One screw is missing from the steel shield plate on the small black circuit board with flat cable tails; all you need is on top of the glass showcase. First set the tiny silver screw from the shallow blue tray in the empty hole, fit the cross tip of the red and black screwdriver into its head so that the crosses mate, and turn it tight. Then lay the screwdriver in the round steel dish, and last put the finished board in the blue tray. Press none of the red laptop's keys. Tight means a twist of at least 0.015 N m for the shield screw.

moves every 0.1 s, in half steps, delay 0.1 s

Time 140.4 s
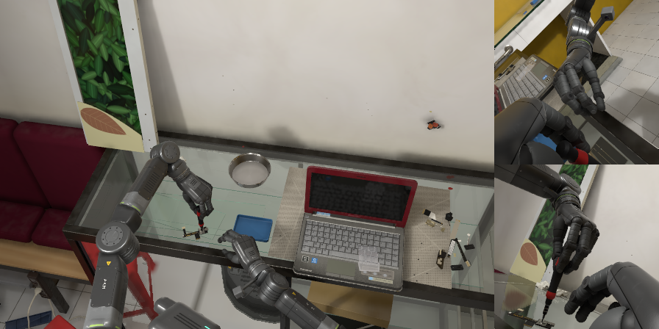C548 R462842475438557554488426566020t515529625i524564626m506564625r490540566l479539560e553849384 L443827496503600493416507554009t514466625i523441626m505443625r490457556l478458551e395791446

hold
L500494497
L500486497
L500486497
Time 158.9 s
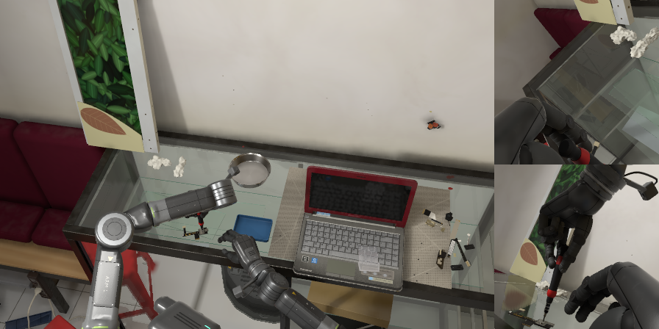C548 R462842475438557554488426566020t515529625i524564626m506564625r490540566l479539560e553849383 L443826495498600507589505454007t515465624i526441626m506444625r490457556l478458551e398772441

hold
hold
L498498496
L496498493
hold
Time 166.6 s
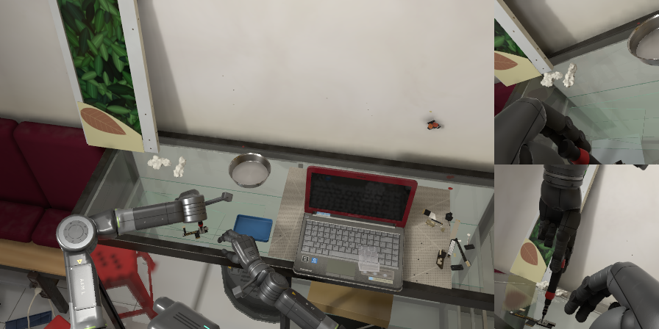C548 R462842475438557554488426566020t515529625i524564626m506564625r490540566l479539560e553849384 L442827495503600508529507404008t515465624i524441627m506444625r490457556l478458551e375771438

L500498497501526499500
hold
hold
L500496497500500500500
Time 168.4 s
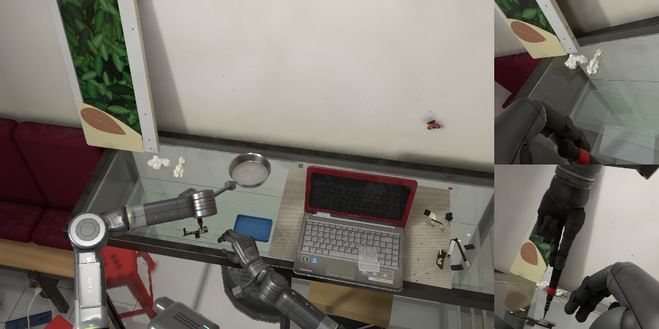C548 R462842475438557554488426566020t515529625i524564626m506564625r490540566l479539560e553849383 L442825495502600509564506424008t515465624i524441627m506444625r490457556l478458551e385769439

L501500499500416500500e592518504
L501500499500430500500
L501498499501448501500
L499498499501472501500
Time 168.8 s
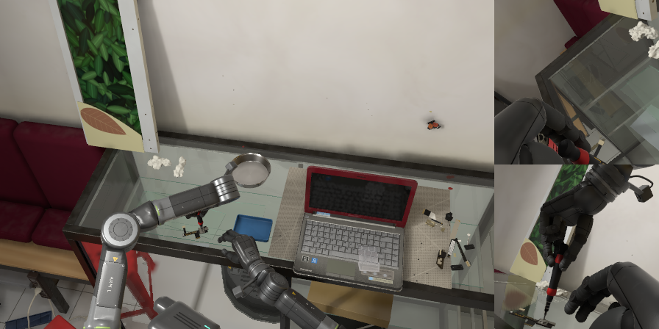C548 R462842475438557554488426566020t515529625i524564626m506564625r490540566l479539560e553849383 L442826495497600508594506467008t515465624i524441627m506444625r490457556l478458551e403773441

L497500497
hold
hold
hold
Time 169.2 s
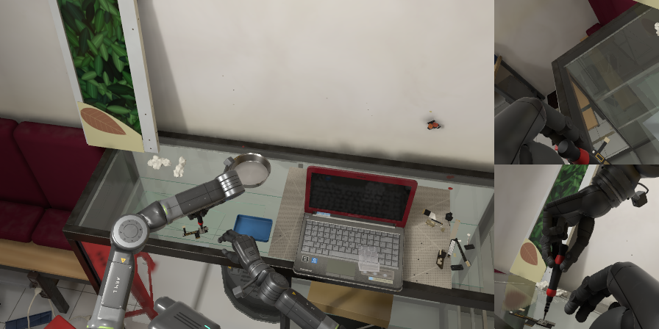C548 R462842475438557554488426566020t515529625i524564626m506564625r490540566l479539560e553849383 L443826495495600508599506484008t515465624i524441627m506444625r490457556l478458551e407774441

hold
L499500499
hold
hold
L497498497
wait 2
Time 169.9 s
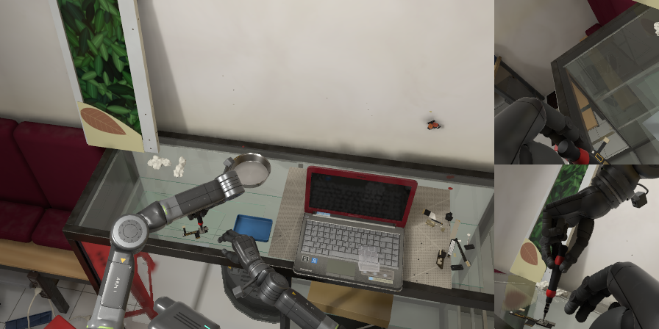C548 R462842475438557554488426566020t515529625i524564626m506564625r490540566l479539560e553849383 L442827495495600508598506484008t515465624i524441627m506444625r490457556l478458551e407775441

L499500499
L497502497
hold
hold
L499500499
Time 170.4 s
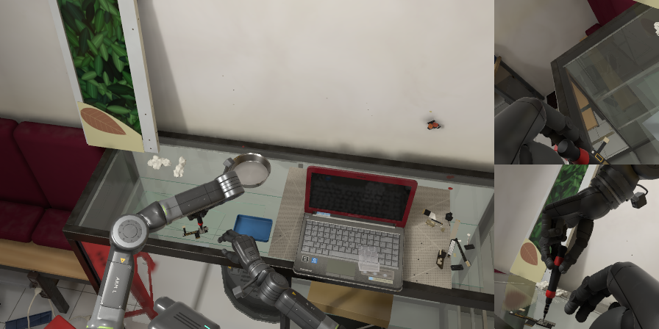C548 R462842475438557554488426566020t515529625i524564626m506564625r490540566l479539560e553849383 L442827495495600508598506484008t515465624i524441627m506444625r490457556l478458551e406775441

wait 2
L497500497497516500500
L497500497497532500500
L496500499499542499500
L496500499499542499500
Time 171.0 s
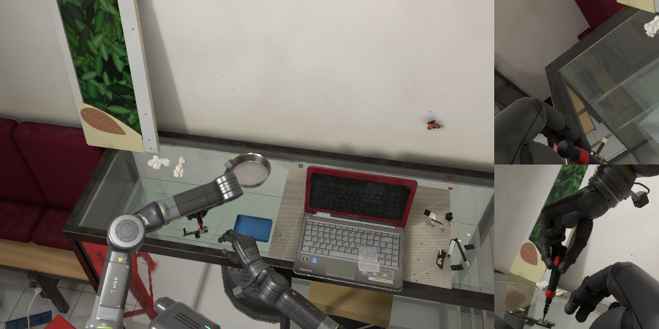C548 R462842475438557554489426566020t515529625i524564626m506564625r490540566l479539560e553849384 L442827495495600508597506477008t515465624i524441627m506444625r490457556l478458551e404774441

L497500497497542500500
L497500497497542500500
L497500497499542499500e457488496
L496500499501542499500
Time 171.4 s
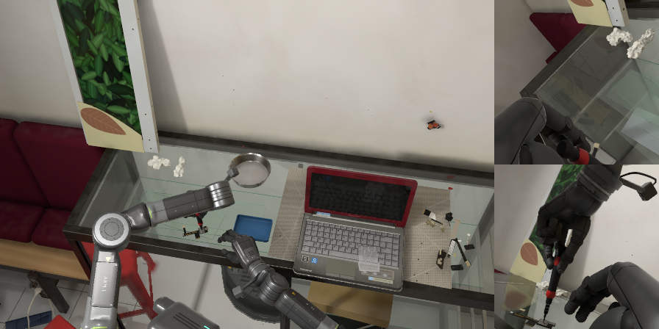C548 R462842475438557554488426566020t515529625i524564626m506564625r490540566l479539560e553849383 L442827495498600507584506447008t515465624i524441627m506444625r490457556l478458551e395772441

L496500499501540499500
L497500497499542499500t503482494
L499500499499542499500
L497500500500538500500
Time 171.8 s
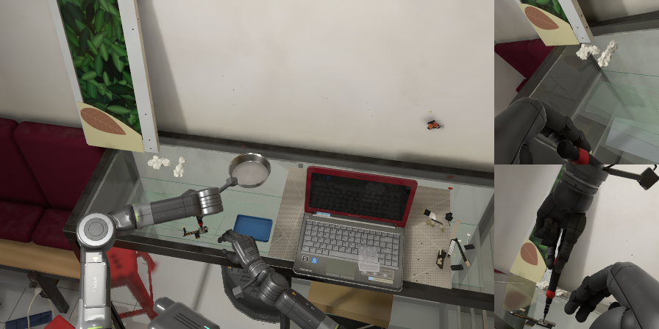C548 R462842475438557554488426566020t515529625i524564626m506564625r490540566l479539560e553849384 L442827495501600508568505427008t515465624i524441627m506444625r490457556l478458551e386770440

L499500499500524500500
L500500497500510500500
L500500497
hold
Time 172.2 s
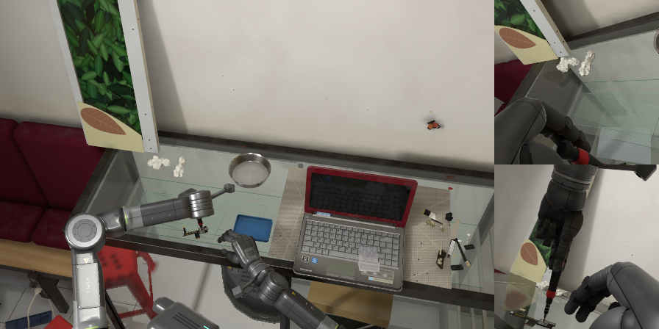C548 R462842475438557554488426566020t515529625i524564626m506564625r490540566l479539560e553849384 L441827496502600507551505414008t514465624i524441627m506444625r490457556l478458551e381771439

hold
L500494494503500500500
L501488493504500501500e504488496
L500488494
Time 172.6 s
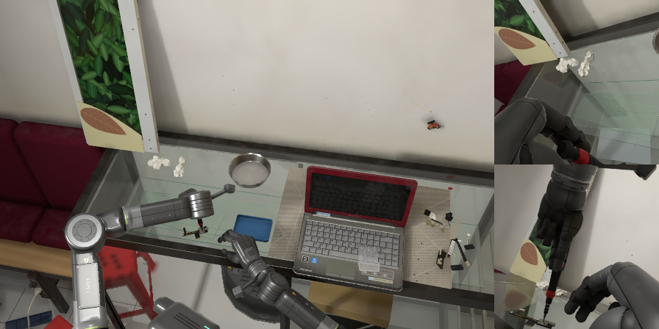C548 R462842475438557554488426566020t515529625i524564626m506564625r490540566l479539560e553849384 L442827495502600507551505414008t514465624i524441627m506444625r490457556l478458551e380770439

L501492496501496501500
L500496497500480500500
L501498499500462500500
L504498498500442500500
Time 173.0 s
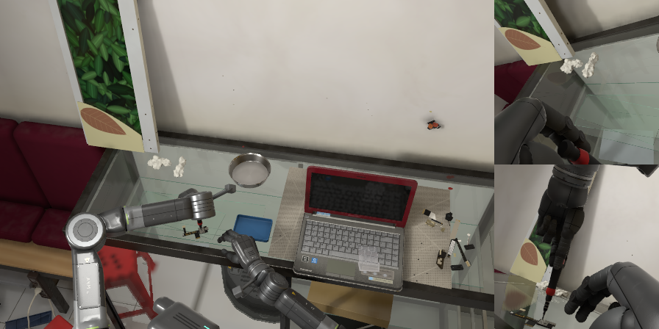C548 R462842475438557554488426566020t515529625i524564626m506564625r490540566l479539560e553849384 L442826495501600509555507417008t514465624i524441627m506444625r490457556l478458551e382769439

L504498498500430500500e580508509
L504498498500422500500
L503498500500422500500
L501500499499436501500
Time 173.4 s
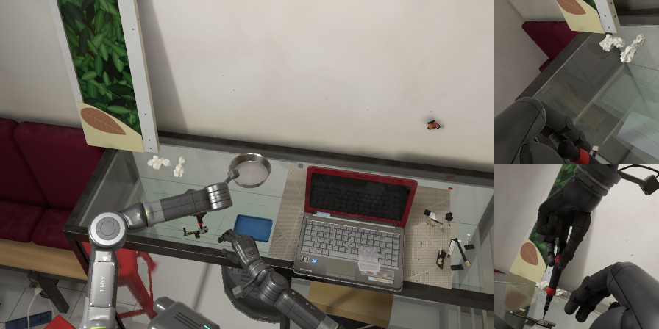C548 R462842475438557554488426566020t515529625i524564626m506564625r490540566l479539560e553849384 L442826495497600509586507450008t514465624i524441627m506444625r490457556l478458551e397771440

L500500500499454501500
L499500499500476500500
hold
hold
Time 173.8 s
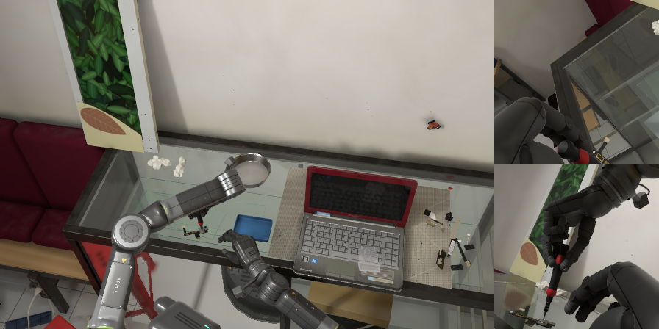C548 R462842475438557554489426566020t515529625i524564626m506564625r490540566l479539560e553849383 L443826495494600506598507483008t514465624i524441627m506444625r490457556l478458551e408776441

L497500497500500500500
L496500499
hold
hold
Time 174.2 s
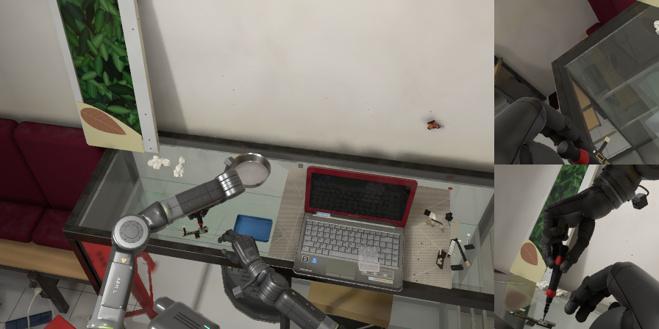C548 R462842475438557554488426566020t515529625i524564626m506564625r490540566l479539560e553849383 L442826495494600506598507483008t514465624i524441627m506444625r490457556l478458551e407776441

hold
hold
L499498499
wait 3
L498500496
L498502496
hold
